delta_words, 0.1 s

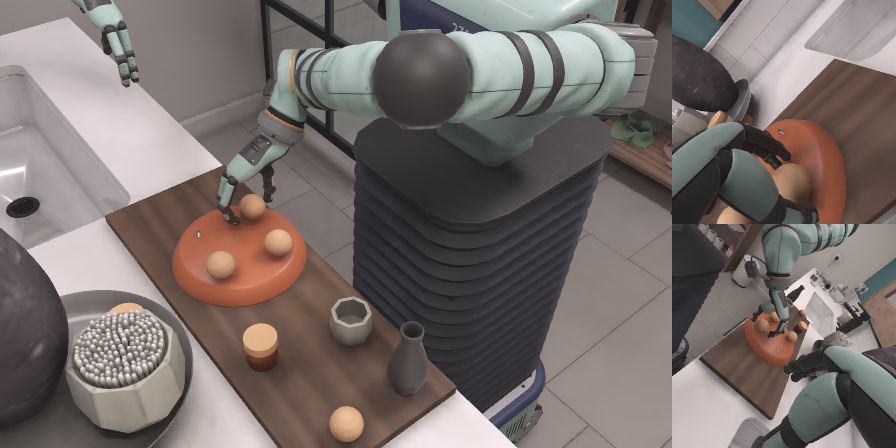R -319 500 893, 0 100 0, 55 0 -83, 81, tips 13 -10 103, 18 89 104, 3 90 105. L -121 635 729, 0 100 1, 76 0 65, 49, tips 13 -8 105, 18 -70 105, 3 -70 105. Base. Camera 696, 0 68 74, 100 0 0

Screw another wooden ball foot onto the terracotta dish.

R right 0 tipaway 0t500500500 L near 1 tipnear 1 ccw 25 close 14t500488499i499508500m500504500 B500500500
